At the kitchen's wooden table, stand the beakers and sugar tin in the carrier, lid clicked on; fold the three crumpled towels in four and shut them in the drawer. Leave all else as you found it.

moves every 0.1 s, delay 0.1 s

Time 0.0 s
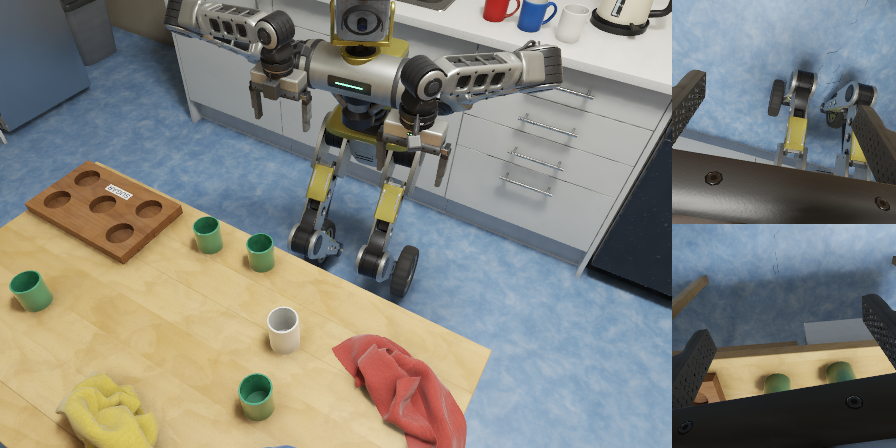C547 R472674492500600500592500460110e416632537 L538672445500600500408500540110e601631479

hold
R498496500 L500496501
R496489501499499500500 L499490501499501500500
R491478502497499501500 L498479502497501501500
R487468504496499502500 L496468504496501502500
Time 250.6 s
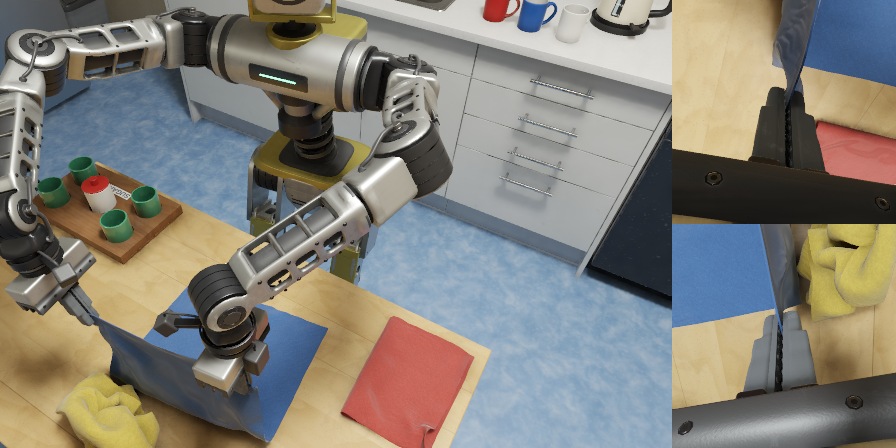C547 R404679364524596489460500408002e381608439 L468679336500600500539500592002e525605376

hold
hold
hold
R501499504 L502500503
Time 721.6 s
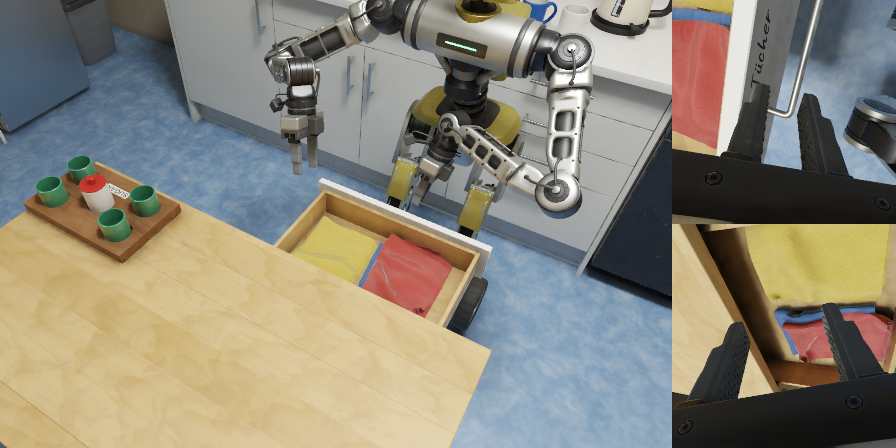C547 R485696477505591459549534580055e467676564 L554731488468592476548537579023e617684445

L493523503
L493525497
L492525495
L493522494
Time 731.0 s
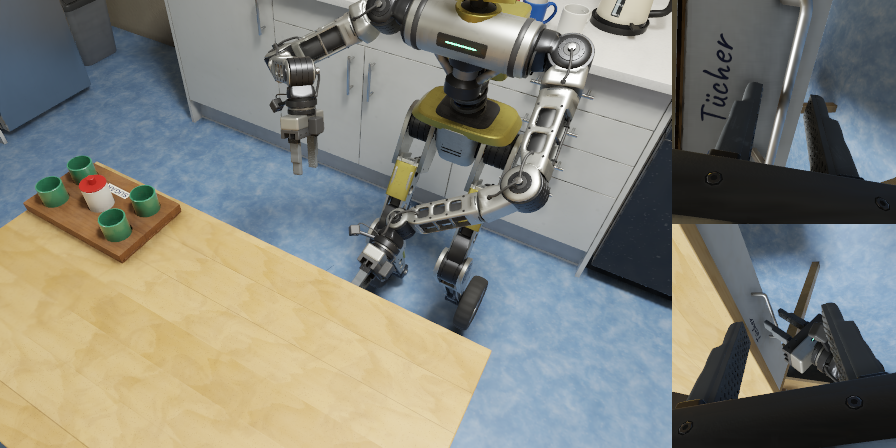C547 R485696477505591459549534580055e467676564 L511746425443546432524588540032e603683448

L518485519
L520483520500501500500
L521482520e517492490
L521481520501500500500
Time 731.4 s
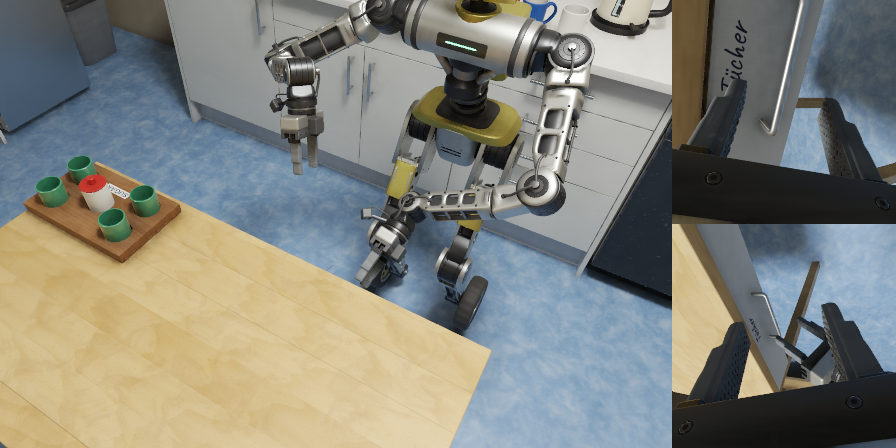C547 R485696477505591458549534580055e467676564 L518740432442547433525588540054e610682445

L521480520501500500500
L522479518501501499500
L521477516
L519475514501501500500
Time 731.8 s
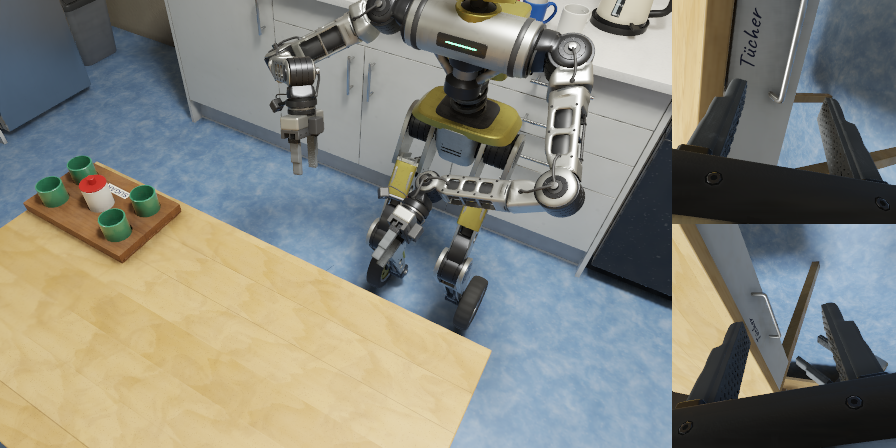C547 R485696477505591458549534580055e467676564 L528732440442548434525588541054e617679441

L518473511502500500500e513488492
L517471509502500499500
L515471508502501499500
L514472506
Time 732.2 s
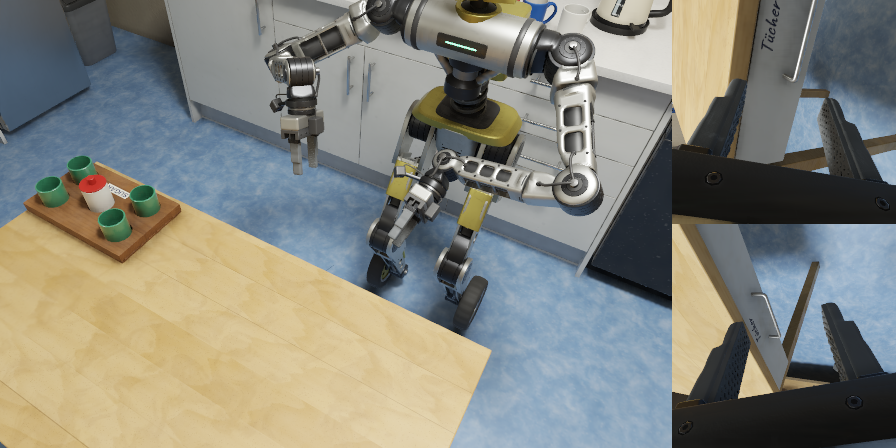C547 R485696477505591459549534580055e467676564 L536720445442550436527586543054e623674438

L513476505501500499500
L510480504501500499500
L507484503501500500500
L505489501e502492497
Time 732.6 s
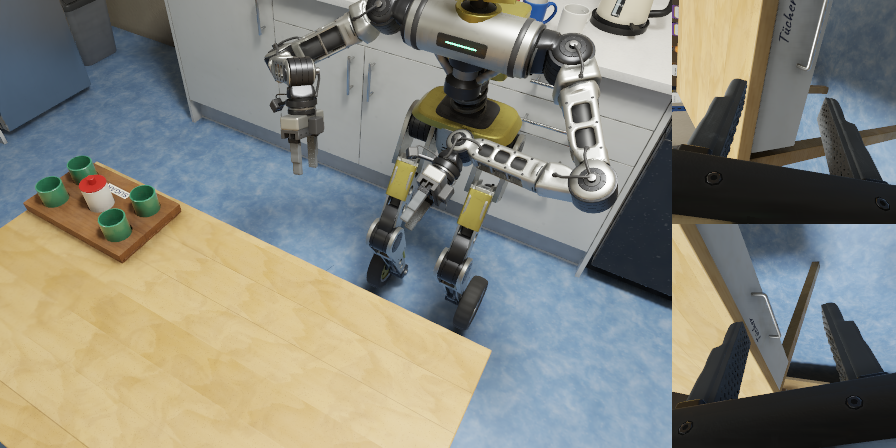C547 R485696477505591458549534580055e467676564 L542709448442552438528585545054e628670436

hold
hold
hold
L500500501
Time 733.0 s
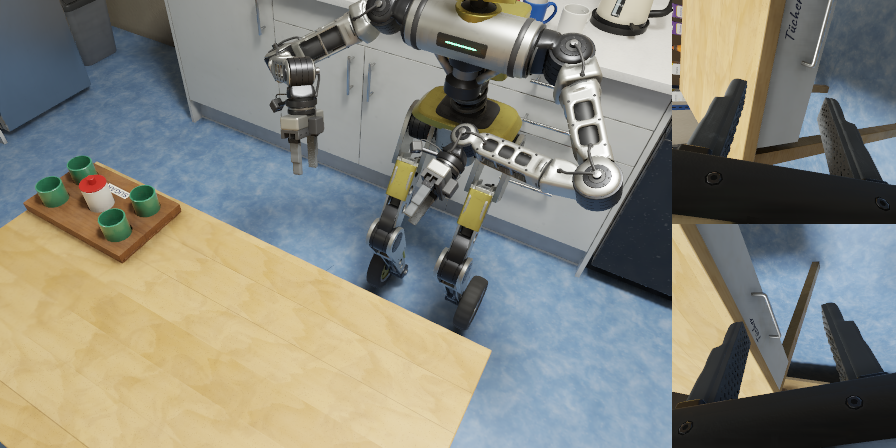C547 R485696477505591458549534580055e467676564 L543706448442552438528585545054e628668435

hold
hold
hold
hold
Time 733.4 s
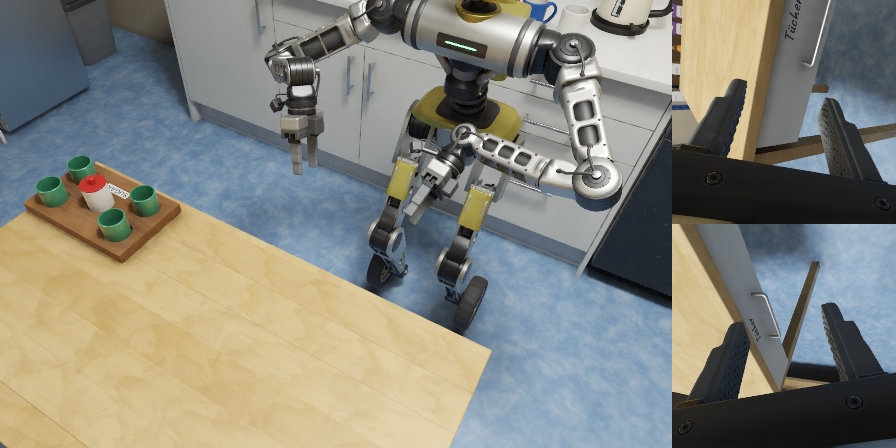C547 R485696477505591459549534580055e467676564 L543706448442552438528585545054e628668435

hold
hold
hold
hold
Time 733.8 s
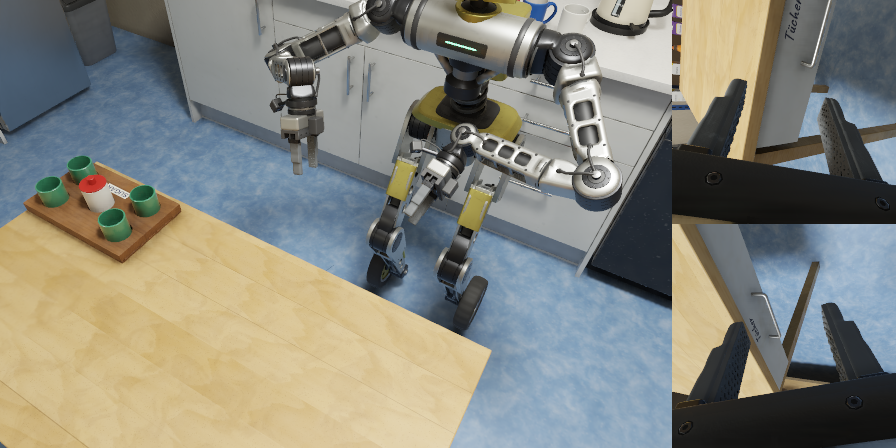C547 R485696477505591459549534580055e467676564 L543706448442552438528585545054e628668435

done
